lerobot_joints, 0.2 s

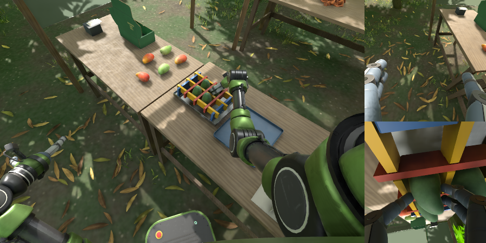R joints 21 32 62 -2 -49 -127, 747 -407 101, 41 35 -84, -51 85 11, 45, tips 0 -28 143, 12 34 146, -12 34 147. L joints 41 -10 140 56 -91 69, 471 385 298, 77 28 -57, 34 -94 0, 126, tips 0 75 145, 12 -74 147, -12 -74 147. Torso joints 719. Base. Head -16 57. Camera 100 -18 862, 53 -15 -84, -27 -96 0
{"right_j1.pos": 20.9, "right_j2.pos": 32.0, "right_j3.pos": 61.6, "right_j4.pos": -2.2, "right_j5.pos": -48.9, "right_j6.pos": -127.5, "right_grip.pos": 36, "right_thumb_x.pos": 0.0, "right_thumb_y.pos": -28.0, "right_thumb_z.pos": 143.4, "right_index_x.pos": 11.5, "right_index_y.pos": 33.7, "right_index_z.pos": 146.2, "right_middle_x.pos": -11.5, "right_middle_y.pos": 34.2, "right_middle_z.pos": 146.6, "left_j1.pos": 41.0, "left_j2.pos": -10.4, "left_j3.pos": 140.4, "left_j4.pos": 55.5, "left_j5.pos": -90.7, "left_j6.pos": 69.4, "left_grip.pos": 100, "left_thumb_x.pos": 0.0, "left_thumb_y.pos": 75.2, "left_thumb_z.pos": 145.4, "left_index_x.pos": 11.5, "left_index_y.pos": -74.1, "left_index_z.pos": 146.5, "left_middle_x.pos": -11.5, "left_middle_y.pos": -74.1, "left_middle_z.pos": 146.5, "t1.pos": 719.4, "forward.pos": 0.0, "left.pos": 0.0, "turn_left.pos": 0.0, "pan.pos": -15.7, "tilt.pos": 56.8}

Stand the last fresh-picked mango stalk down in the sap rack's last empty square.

{"right_j1.pos": 20.9, "right_j2.pos": 32.2, "right_j3.pos": 61.6, "right_j4.pos": -2.2, "right_j5.pos": -49.4, "right_j6.pos": -127.5, "right_grip.pos": 55, "right_thumb_x.pos": 0.0, "right_thumb_y.pos": -46.0, "right_thumb_z.pos": 145.4, "right_index_x.pos": 11.5, "right_index_y.pos": 43.2, "right_index_z.pos": 146.2, "right_middle_x.pos": -11.5, "right_middle_y.pos": 40.3, "right_middle_z.pos": 146.6, "left_j1.pos": 40.8, "left_j2.pos": -10.4, "left_j3.pos": 140.5, "left_j4.pos": 55.4, "left_j5.pos": -90.6, "left_j6.pos": 69.5, "left_grip.pos": 100, "left_thumb_x.pos": 0.0, "left_thumb_y.pos": 75.2, "left_thumb_z.pos": 145.4, "left_index_x.pos": 11.5, "left_index_y.pos": -74.1, "left_index_z.pos": 146.5, "left_middle_x.pos": -11.5, "left_middle_y.pos": -74.1, "left_middle_z.pos": 146.5, "t1.pos": 719.2, "forward.pos": 0.0, "left.pos": 0.1, "turn_left.pos": 0.0, "pan.pos": -15.6, "tilt.pos": 56.8}
